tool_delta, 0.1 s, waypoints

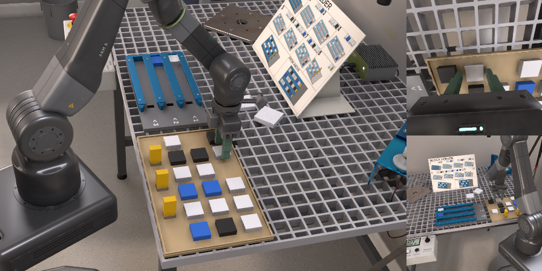R 106 876 1026, 0 100 0, 25 0 -97, 52. Camera 1771, 4 63 77, 100 -6 0

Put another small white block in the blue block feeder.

R499501511501500500500
